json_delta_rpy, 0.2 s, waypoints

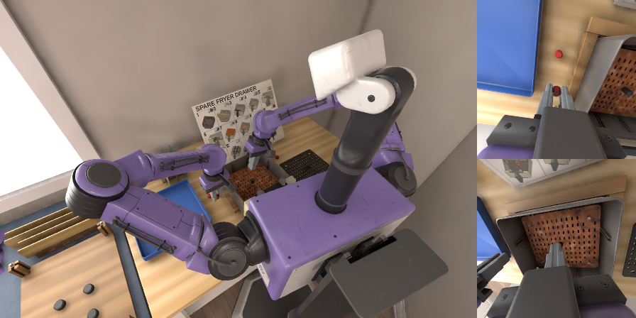R 422 9 100, -4 23 -97, 17 -96 -24, 0. L 355 184 77, 0 -1 -100, 18 -98 1, 17. Base. Camera -137 299 796, 64 -26 -72, -39 -92 -1

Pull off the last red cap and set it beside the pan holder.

{"right": {"position": {"x": -0.1, "y": -12.2, "z": 13.6}, "rotation": {"roll": -9.4, "pitch": -1.7, "yaw": 0.1}}, "left": {"position": {"x": 0.9, "y": 5.8, "z": -51.8}, "rotation": {"roll": 0.3, "pitch": -0.2, "yaw": -0.1}, "grip": 0.00}}
